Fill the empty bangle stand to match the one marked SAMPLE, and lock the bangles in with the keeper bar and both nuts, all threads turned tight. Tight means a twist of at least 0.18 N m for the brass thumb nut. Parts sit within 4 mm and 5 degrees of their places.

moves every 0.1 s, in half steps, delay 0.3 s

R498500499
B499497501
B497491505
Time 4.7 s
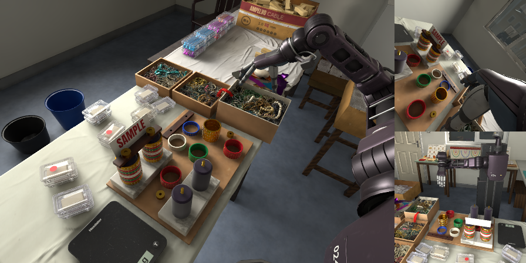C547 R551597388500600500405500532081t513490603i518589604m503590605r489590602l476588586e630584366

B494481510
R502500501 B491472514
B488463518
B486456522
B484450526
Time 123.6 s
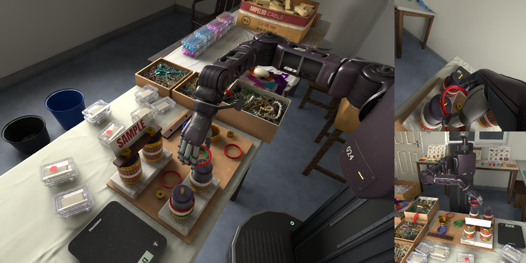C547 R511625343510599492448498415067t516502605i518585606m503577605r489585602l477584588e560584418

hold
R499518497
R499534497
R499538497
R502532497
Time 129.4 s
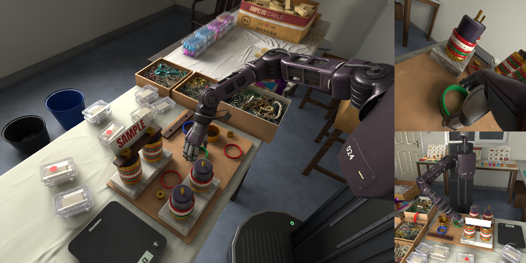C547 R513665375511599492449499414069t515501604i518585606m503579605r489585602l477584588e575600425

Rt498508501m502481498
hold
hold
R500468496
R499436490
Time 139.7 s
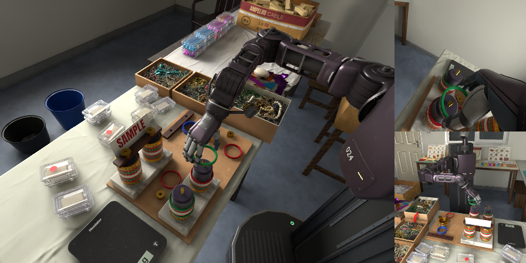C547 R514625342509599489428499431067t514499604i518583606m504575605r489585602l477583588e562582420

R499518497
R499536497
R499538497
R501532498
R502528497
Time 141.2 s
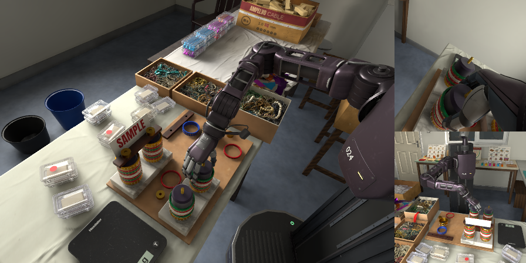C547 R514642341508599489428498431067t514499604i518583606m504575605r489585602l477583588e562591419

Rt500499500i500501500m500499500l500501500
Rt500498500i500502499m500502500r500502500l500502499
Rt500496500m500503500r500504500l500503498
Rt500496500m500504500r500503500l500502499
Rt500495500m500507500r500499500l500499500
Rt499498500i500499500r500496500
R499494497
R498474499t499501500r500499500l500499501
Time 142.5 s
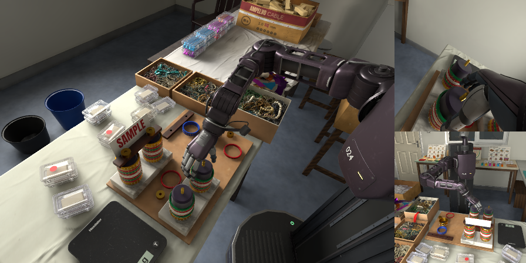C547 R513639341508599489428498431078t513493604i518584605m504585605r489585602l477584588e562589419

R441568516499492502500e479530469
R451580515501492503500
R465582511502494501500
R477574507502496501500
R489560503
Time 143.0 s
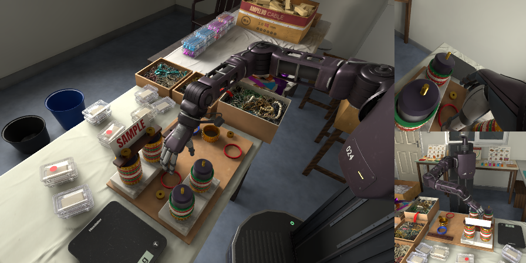C547 R496641347510599489433498426078t513494604i518585605m504585605r489585602l477583588e556590413

R496542500
R500522500
hold
hold
R501498498500500500500
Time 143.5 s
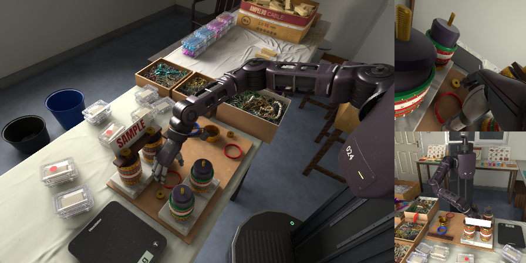C547 R490657349510599490436499423078t513494604i518585605m504585605r489585602l477583588e554600406

hold
hold
R502512497500508500500
R504526498500514500500
R504534498500510500500
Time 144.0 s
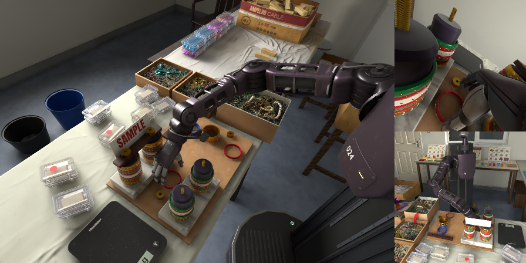C547 R490659349510599490436498423078t513494604i518585605m504585605r489585602l477583588e554601406

R503532499
R501522498
hold
hold
hold
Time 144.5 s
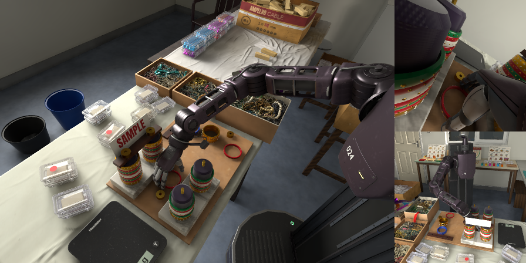C547 R490666349509599489431499428078t513494604i518585605m504585605r489585602l477583588e555604405

Rt502509500m500492500
hold
Rt501507500
Rt500504500m499496501
Rt500506501m499493501
Rt501507501m499491501
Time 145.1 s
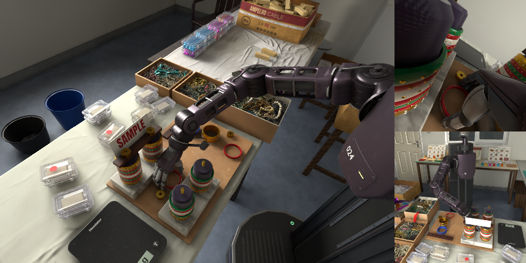C547 R490667349509599489431498427069t514500604i518585605m504579605r489585602l477583588e555604404

Rt501509501m500489500
Rt500511500m501488499
Rt499512500m502487499
hold
hold
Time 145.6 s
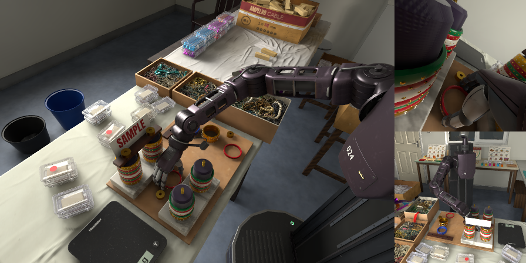C547 R490667349509599489431498427067t516501605i518585605m502578606r489585602l477583588e555604404

R502472497
R502444497e498466518
R502418497e496454521
R504406493e498448522
R505400484500496500500e495446516
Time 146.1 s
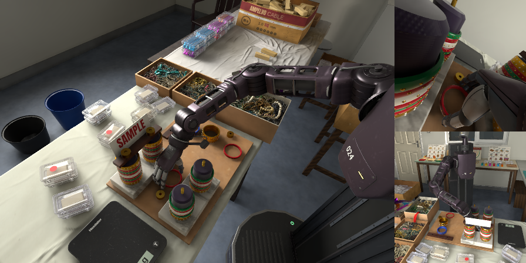C547 R490665349509599489431499428067t516501605i518585605m504577606r489585602l477583588e555603405

R510402476500490500500
R514408462500486500500
R518416448500482500500
R524426435500478500500
R526440427500476500500
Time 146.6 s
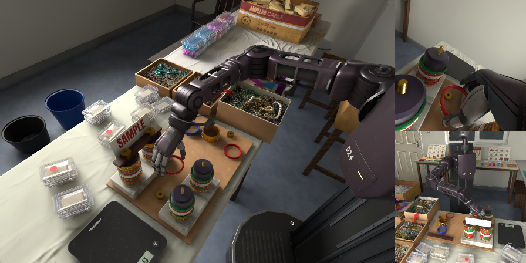C547 R491639345509599490434498425067t516501605i518585605m504577606r489585602l477583588e553590409

R528464423500478500500
R528486423500480500500
R523502439500484500500
R514510457500490500500e489502477
R508508479e495498490
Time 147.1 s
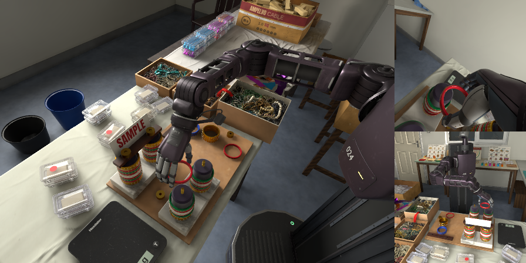C547 R498624328511599492450498413067t516501605i518585605m504577606r489585602l477583588e548583403

hold
hold
R501498498
R501502498
R499518497
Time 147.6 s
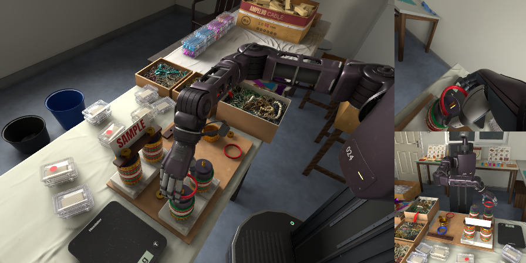C547 R500626320511599493456498410067t516501605i518585605m504577606r489585602l477583588e545584397

R499534497498500499500
R500536496
R502532497
R501526498
R501524498
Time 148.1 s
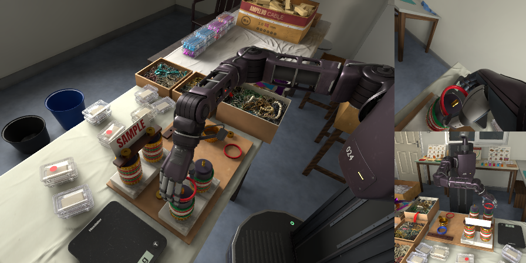C547 R500630320512599492456498410067t516501605i518585605m504577606r489585602l477583588e545586397

R502530497
R502534497
R501524498
R501508498
R501500498502500501500
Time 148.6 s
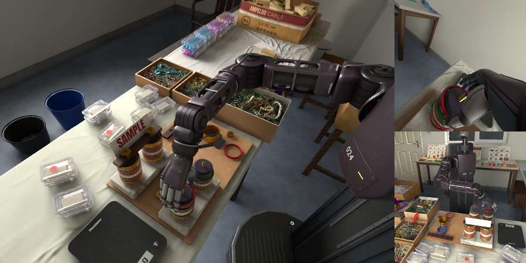C547 R500638320512599492456498410067t516501605i518585605m504577606r489585602l477583588e545590396

hold
hold
Rt498501500m500499500
Rt499500500l500501500
Rt500499500i500501500m500501500r500501500
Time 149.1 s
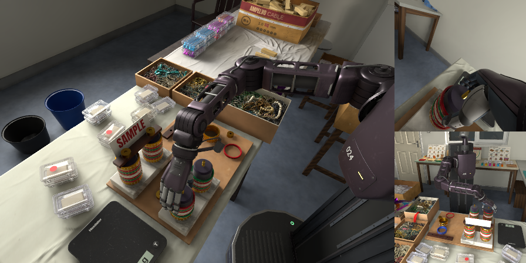C547 R500640320512599492456498410067t516501605i518585605m504577606r489585602l477583588e545592396

R502498497t501498500i500503499m500503500r500504500l500502499
Rt501496500i500504499m500505500l500503498
Ri500501500r500501500l500501500
Rt499496500i500497501m500503500r500496500
R503494499t498498500
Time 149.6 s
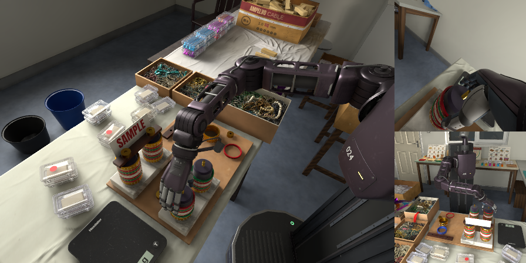C547 R500640320512599492456498410072t515498604i518587605m504580606r489588602l477585587e545592396

R503468502t498499500
R507440507t498500500m500501499e501464514
R521422522l500499500e511456535
R537422544e525456555
R551440566e542470573
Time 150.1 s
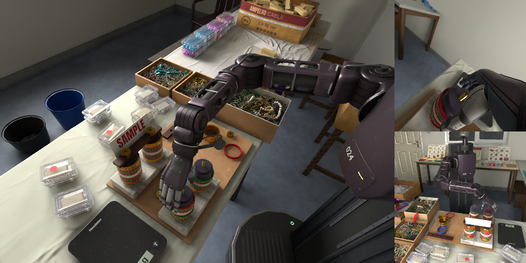C547 R500636320512599492456498410078t514494604i518585606m504584606r489585602l477585587e545591396

R561462580e556478581
R567480586
R569492587
R565510585
R565526582
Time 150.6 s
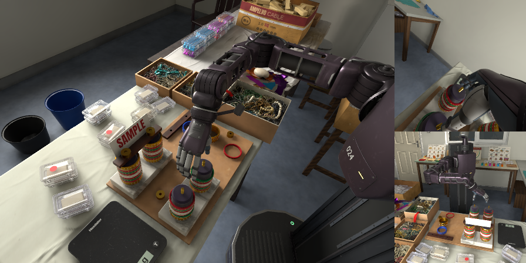C547 R511621336511599492455498411078t513494604i518585606m504585605r489585602l477584587e553581411

R561546577
R555562571
R551574566
R548576563501498498500
R547578561
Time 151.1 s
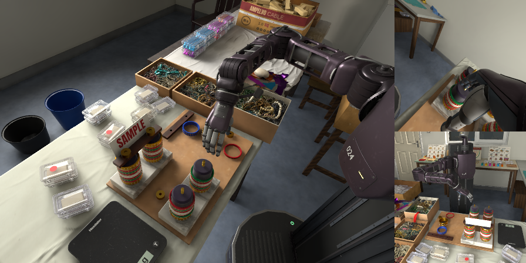C547 R528627358511599492456498410078t513494604i518585606m504585605r489585602l477584587e575583430

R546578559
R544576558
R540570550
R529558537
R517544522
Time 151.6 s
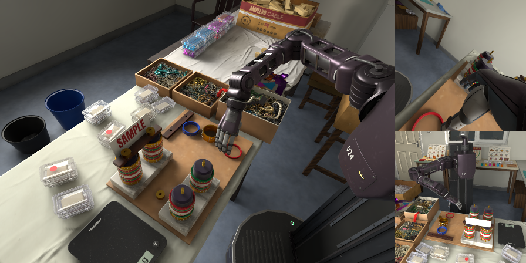C547 R540648375512599492456498410078t513494604i518585606m504585605r489585602l477584587e593587437

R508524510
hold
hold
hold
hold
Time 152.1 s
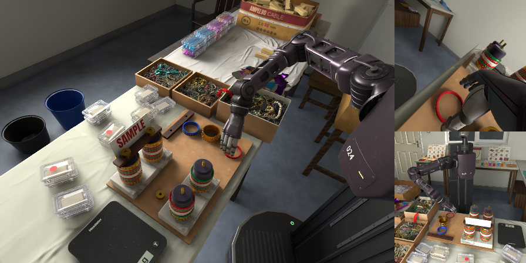C547 R546659382512599492456498410078t513494604i518585606m504585605r489585602l477584587e600588438

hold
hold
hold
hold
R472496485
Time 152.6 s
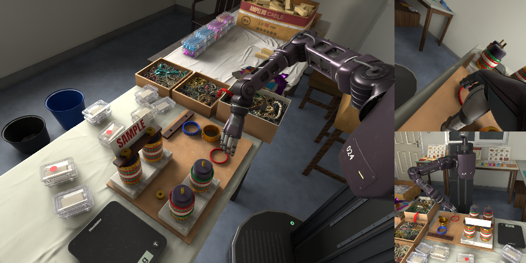C547 R546659382512599492456498410078t513494604i518585606m504585605r489585602l477584587e600588438

R442492469e444512484
R420492458
R416494458
R433502464
R456506476
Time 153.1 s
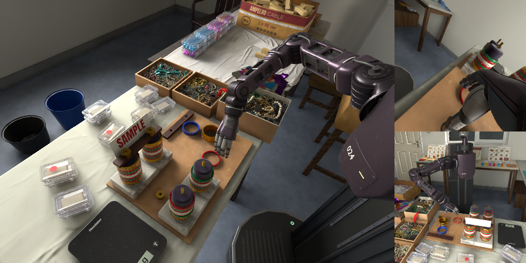C547 R538658378512599492456498410078t513494604i518585606m504585605r489585602l477584587e594590437

R478506486
hold
hold
hold
hold
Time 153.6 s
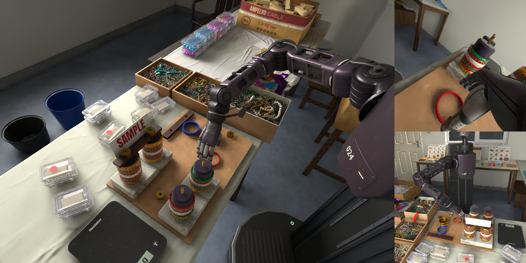C547 R525659372512599492456498410078t513494604i518585606m504585605r489585602l477584587e580594430

R500516500
R500534500
R501538498
R502530497
R501514498
R501504498
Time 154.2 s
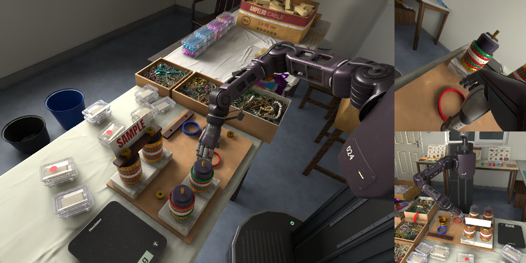C547 R525664372512599492456498410078t513494604i518585606m504585605r489585602l477584587e580596430

hold
hold
Rt501509500m500492500
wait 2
Rt501506500m499494500
Rt501508500m499491500
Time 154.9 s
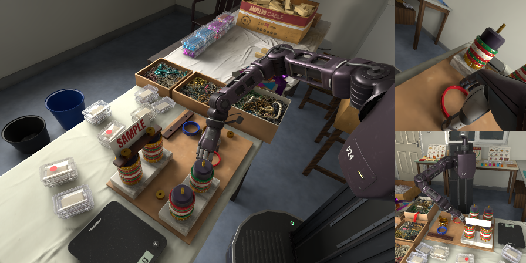C547 R525667372512599492456498410071t513499605i518585606m504581605r489585602l477584587e579598429

Rt501510500m499488500
Rt501512500m500486500
Rt500513500m501484499
Rt499514500m502482498
hold
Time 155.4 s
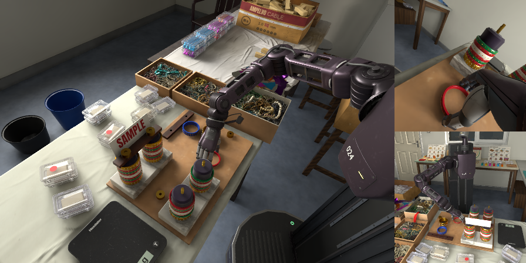C547 R525667372512599492456498410068t516501604i518585606m502579605r489585602l477584587e579598429

hold
R501472498
R501440498
R501414498e511460516
R500402496e509454515
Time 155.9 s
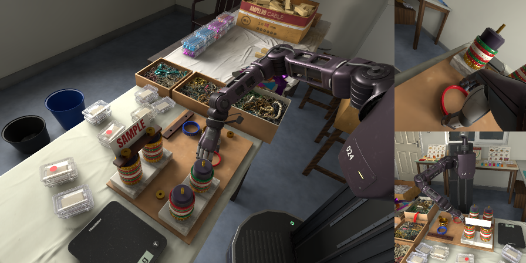C547 R525666372512599492456498410068t517501604i518585606m503578606r489585602l477584587e579598429

R497396489e504454512
R495400481
R490404463
R481416446
R472432427
